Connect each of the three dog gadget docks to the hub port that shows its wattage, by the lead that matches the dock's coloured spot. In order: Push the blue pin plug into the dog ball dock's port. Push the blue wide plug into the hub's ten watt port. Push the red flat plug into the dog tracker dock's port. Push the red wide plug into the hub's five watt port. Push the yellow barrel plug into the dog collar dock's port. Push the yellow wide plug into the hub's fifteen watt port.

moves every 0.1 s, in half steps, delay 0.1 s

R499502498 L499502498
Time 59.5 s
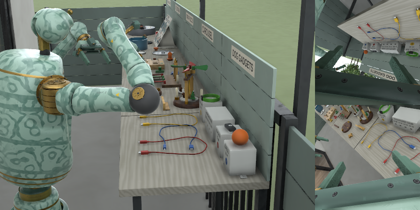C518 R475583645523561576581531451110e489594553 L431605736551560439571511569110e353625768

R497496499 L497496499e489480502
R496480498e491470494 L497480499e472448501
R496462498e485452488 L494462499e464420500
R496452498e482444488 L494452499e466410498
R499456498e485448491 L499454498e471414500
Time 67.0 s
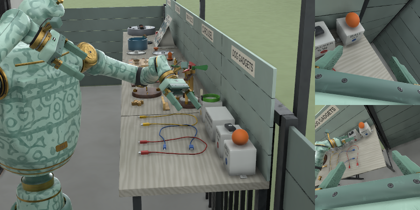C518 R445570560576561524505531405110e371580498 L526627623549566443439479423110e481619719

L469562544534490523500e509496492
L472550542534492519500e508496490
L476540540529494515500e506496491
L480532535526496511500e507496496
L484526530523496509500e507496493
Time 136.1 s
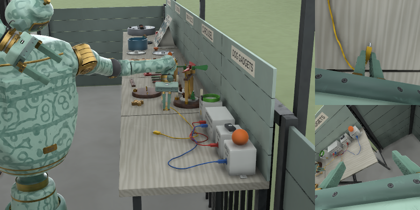C518 R426570550579561511489531406110e343580501 L510667750499593464400499500011e444614740

L523502502502456499500
L523502499502456499500
L523504499500456500500
L523504499500456500500
L523502499502456499500
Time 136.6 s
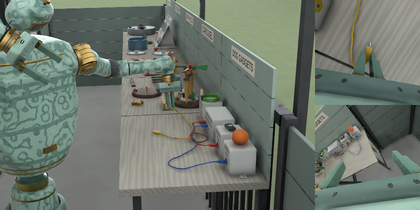C518 R426570550579561511489531406110e343580501 L516667750514593467409499459011e442614740

L523502499502456499500
L524502501501454497500
L523504502499454498500
L522504500500456500500
L523504499500456500500
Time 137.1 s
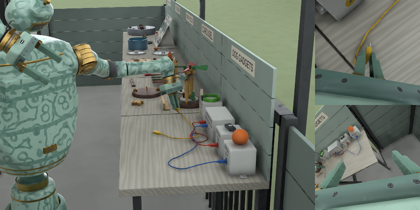C518 R426570550579561511489531406110e343580501 L523667750526593476433500425011e439615741

L523504499502456499500
L524504501502456499500
L524504501502456499500
L526504500500454500500
L527504501500454500500
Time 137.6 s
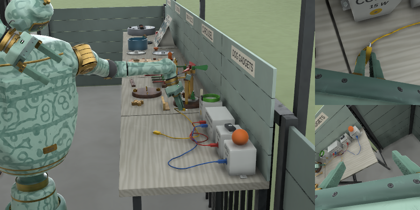C518 R426570550579561511489531406110e343580501 L529668750534593489469500405011e440614741

L527506501502456499500
L527508501502458499500
L523508502500468500500
L516504502500480500500
L507502500500490500500
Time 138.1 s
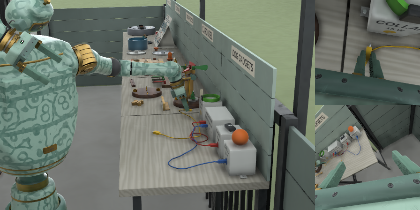C518 R426570550579561511489531406110e343580501 L536669750535594501504500400011e445612740

hold
hold
hold
L503504491
L510504479
L513504468
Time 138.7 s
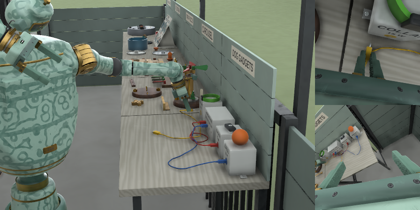C518 R426570550579561511489531406110e343580501 L537669749535594502507500400011e447612740

L512502464500498500500
L513502468
L513502475
L512502485
L511502491
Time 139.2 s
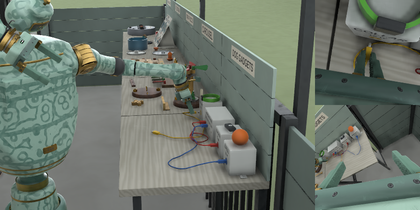C518 R426570550579561511489531406110e343580501 L541670741535594503508500400011e450611739

L509502496
L510502501
L509502503
L510502501
L512502500
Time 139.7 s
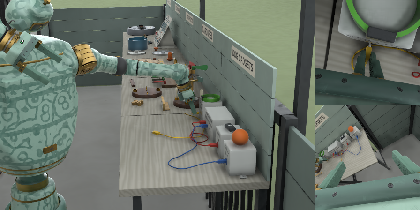C518 R426570550579561511489531406110e343580501 L544670740535594502508500400011e453610738

L514504503
L517504504
L519504504
L524504504
L527504504
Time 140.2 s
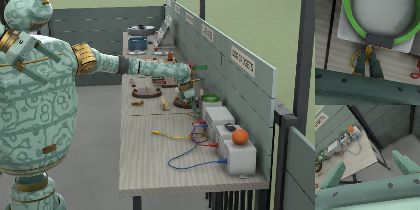C518 R425570549579560511489531406110e343580501 L545669740534594502507499400011e456609737

hold
L519504504
hold
hold
L508504502501500497500
L501504502500500500513
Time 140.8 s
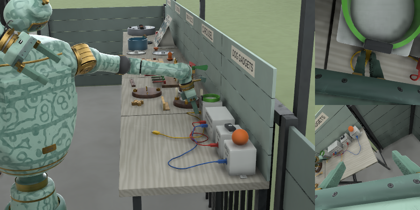C518 R425570549579560511489531406110e343580501 L546669740533594502507499400011e456609737

L500504500
hold
L497500499
L496498500
L493488500500508500500
